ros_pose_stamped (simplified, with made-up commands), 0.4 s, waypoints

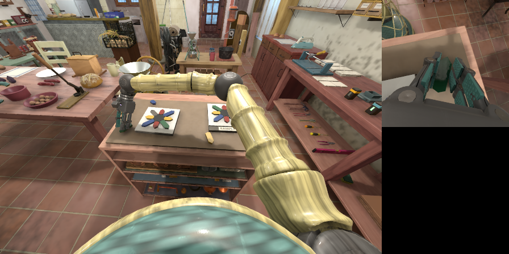R 687 284 59, -38 35 -85, 68 73 0, 28. Head -9 45. Camera 131 -12 552, 70 -11 -71, -15 -99 0
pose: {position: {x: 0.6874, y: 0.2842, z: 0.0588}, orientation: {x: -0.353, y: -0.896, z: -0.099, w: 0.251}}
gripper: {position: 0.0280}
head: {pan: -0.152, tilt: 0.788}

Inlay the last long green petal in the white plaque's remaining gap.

pose: {position: {x: 0.7028, y: 0.2654, z: 0.0873}, orientation: {x: -0.456, y: -0.848, z: -0.128, w: 0.237}}
gripper: {position: 0.0000}
